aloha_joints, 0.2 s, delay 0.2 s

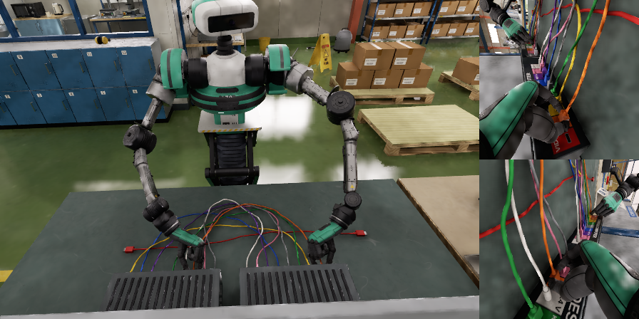R joints 45 29 -52 65 -95 39 67, 622 -121 45, 72 4 -70, -17 98 -12, 6, tips 19 33 124, 16 61 126, 7 45 63, -10 43 56, -22 42 51. L joints 77 43 -116 54 0 32 19, 626 277 45, 69 -1 -72, 6 100 4, 7, tips 16 -30 124, 17 -59 124, 7 -45 63, -10 -43 56, -22 -42 51. Torso joints 337. Base. Camera 1079 38 795, -81 0 -59, 2 100 -3
[1.346, 0.749, -2.030, 0.949, -0.002, 0.556, 0.339, 0.07, 0.016, -0.030, 0.124, 0.017, -0.059, 0.124, 0.007, -0.045, 0.063, -0.010, -0.043, 0.056, -0.022, -0.042, 0.051, 0.778, 0.505, -0.912, 1.127, -1.659, 0.675, 1.176, 0.06, 0.019, 0.033, 0.124, 0.016, 0.061, 0.126, 0.007, 0.045, 0.063, -0.010, 0.043, 0.056, -0.022, 0.042, 0.051, 0.337, 0.000, 0.000, 0.000]

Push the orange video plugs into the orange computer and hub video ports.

[1.328, 0.713, -2.017, 0.880, 0.011, 0.585, 0.343, 0.00, 0.018, -0.065, 0.108, 0.022, -0.027, 0.107, 0.007, -0.045, 0.063, -0.010, -0.043, 0.056, -0.022, -0.042, 0.051, 0.807, 0.465, -0.904, 1.043, -1.634, 0.691, 1.109, 0.00, 0.020, 0.068, 0.108, 0.023, 0.024, 0.106, 0.007, 0.045, 0.063, -0.010, 0.043, 0.056, -0.021, 0.042, 0.050, 0.337, 0.000, 0.000, 0.000]
